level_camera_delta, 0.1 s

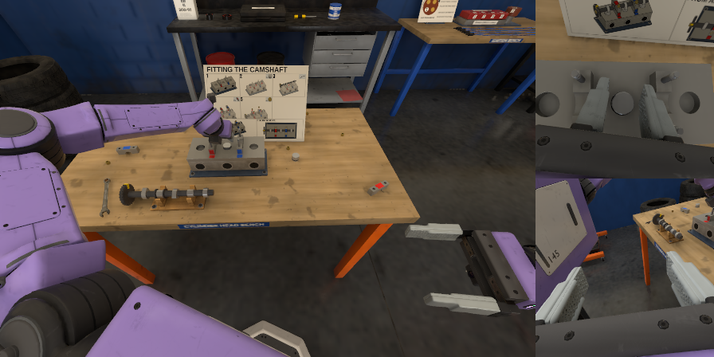R 247 339 114, -98 17 14, 14 -1 99, 94. L -154 490 612, 8 81 59, 99 0 -13, 38. Base. Head 22 50. Camera 618, 0 76 65, 100 0 0

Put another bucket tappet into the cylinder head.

R500500500 L482434514502492500500
